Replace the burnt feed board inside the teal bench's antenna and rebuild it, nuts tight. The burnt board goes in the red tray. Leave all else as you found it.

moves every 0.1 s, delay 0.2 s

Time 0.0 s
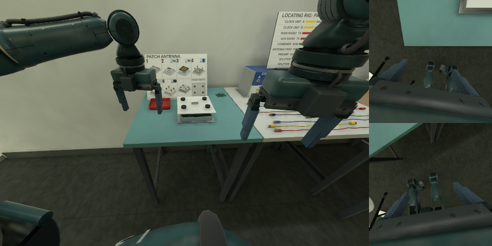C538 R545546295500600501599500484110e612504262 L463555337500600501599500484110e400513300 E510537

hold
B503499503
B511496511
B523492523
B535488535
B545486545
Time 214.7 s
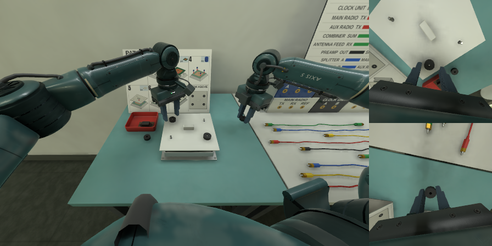C542 R559582346500600500542500409027e614535296 L483577344499600501428500431044e429533293 E484542

L457501482499452500500e456500483
L458505483499453500500e461503483
L470514488499461500500e471507486
L484523494499471500500
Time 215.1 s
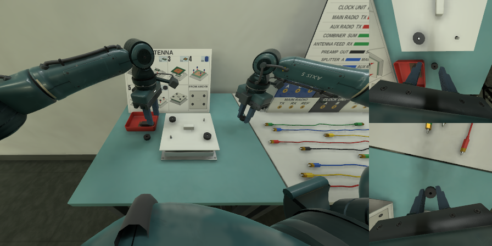C542 R559582346500600500542500409027e614534296 L466575337499600501486501401044e411531287 E484542

L496522499499485500500
L502517501500495500500
L504510502
L502505501
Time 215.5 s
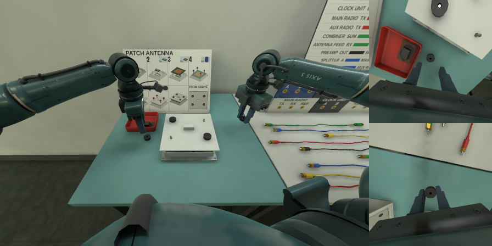C542 R559582346500600500542500409027e614534296 L458583333499600500528501404044e403536284 E484542

hold
L500501500
hold
hold
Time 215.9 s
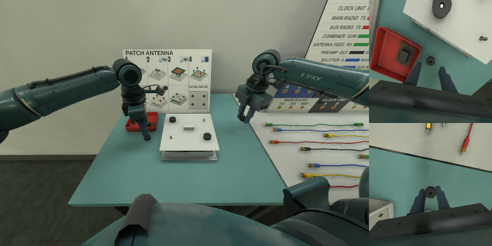C542 R559582346500600500542500409027e614534296 L459585334499600501529501404044e404537284 E484542

L500509500
L500518500
L500524500
L500523500
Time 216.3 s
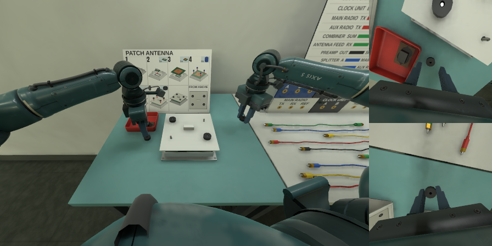C542 R559582346500600500542500409027e614534296 L459588334499600501529501404044e404538284 E484542

L500519499
L500513500
L500507500
L500503500
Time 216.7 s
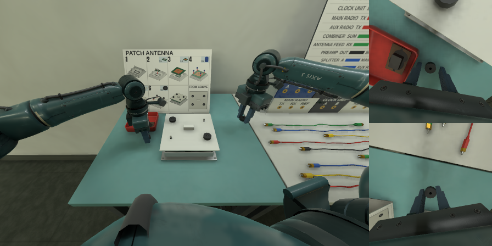C542 R559582346500600500542500409027e614534296 L459597334499600501529501404044e404543284 E484542

hold
hold
hold
R499492500500499500500 L500500500500499500477
R498483500500498500500
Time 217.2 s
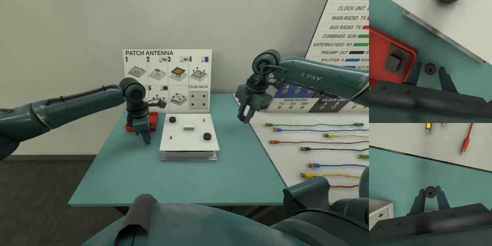C542 R559582346500600500542500409027e614534296 L459598334499600501529501404044e403544284 E484542

R493473500500496500500
R487468500500495500500
R474469499500494500500
R462475498500493500500 L500499500
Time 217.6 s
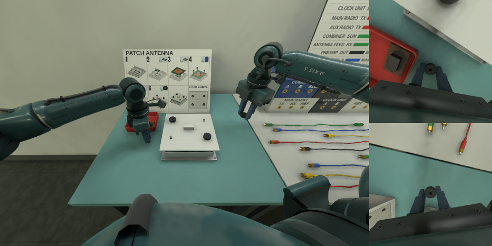C542 R558576346500600500544500410027e613532297 L459598334499600501529501404026e403544284 E484542

R454485498500492500500 L500492500500500500495
R450493498500492500500 L500482500500498500500e500488501
R449498497500494500500e467488524 L501470500500485500500e501481501
R450500498500495500500e466489522 L503462499499470500500
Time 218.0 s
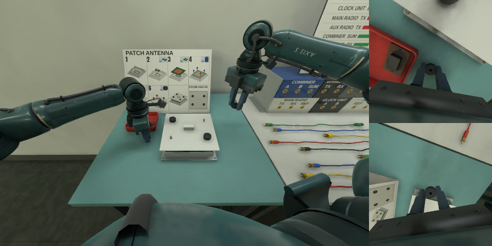C542 R544566345500600501553500415027e605527305 L459597334499600501529501404025e404543284 E484542

R457502498e469492518 L508457496499459500500
R465505499 L513456493500453500500
R481509500 L521460489500450500500
R494511501 L529466485500451500500
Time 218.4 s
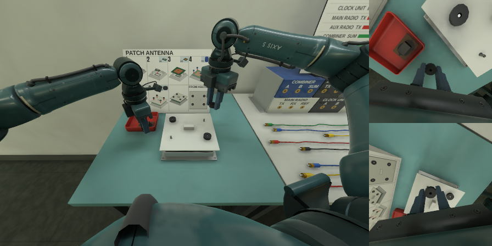C542 R523565344501600500559500420027e591523314 L461582333499600500562501422025e405535285 E484542

R502510502 L536475481499457500500e520480506
R503506501 L540483478499466500500
L538493479500480500500
L533500484
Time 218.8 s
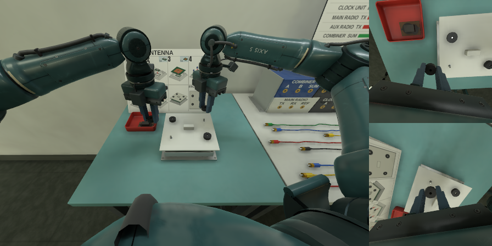C542 R518569345500600500559500419027e587523317 L472567327499600501598501478025e411526286 E484542

L521507492
L509511500
L502510503
L500506502
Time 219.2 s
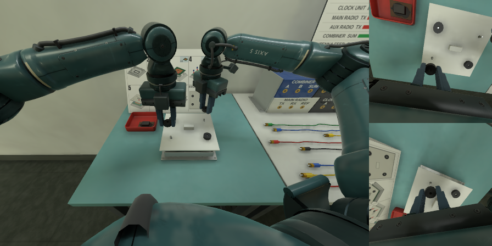C542 R519570345500600500559500419027e588524316 L485567321499600501600501496025e419524289 E484542

hold
hold
hold
R500506500 L500506500
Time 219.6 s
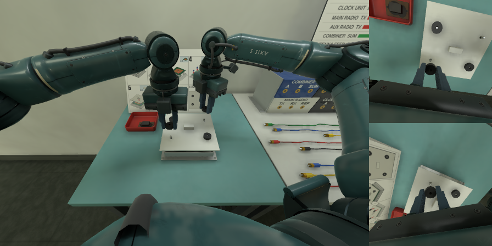C542 R519570345500600500559500419027e588524316 L486570322499600501600501496025e420525290 E484542

R500512500 L500512500500499500500
R500517500 L500517500
R500518500 L500517499
R500515500 L500516499
R501512499 L501512500
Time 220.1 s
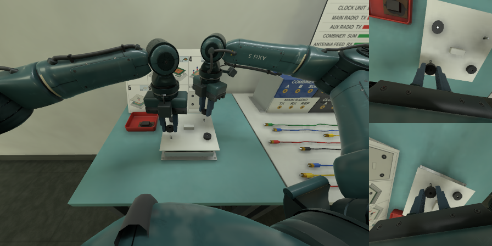C542 R519574345500600500559500419027e588526317 L486574322499600501600501497025e419528290 E484542

R501509499 L500509500
R500507500 L500507499
R500505501 L500505500
R500505500 L500506500
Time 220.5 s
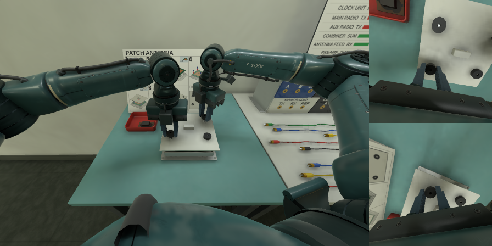C542 R519579345500600500559500419027e589528317 L486579321499600501600501497025e419531290 E484542

R500504500 L500506499
R500503500 L500503499
hold
hold
